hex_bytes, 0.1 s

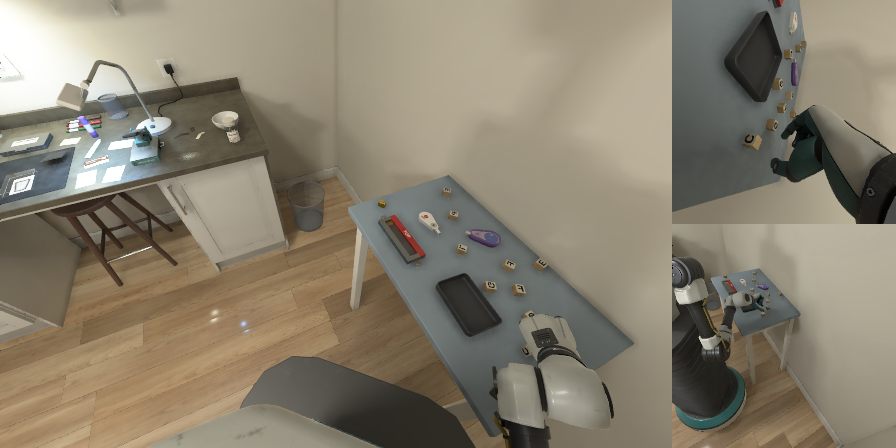R 451 603 167, 67 75 4, -7 0 100, 21, tips 15 22 124, 15 72 126, 6 43 74, -10 40 66, -21 39 60. Base. Head 18 50. Camera 1519, 0 77 64, 100 0 0

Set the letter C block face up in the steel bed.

8337F782C7A87AF7A3C93800800800800800800800800800800800800800800800800800800800800
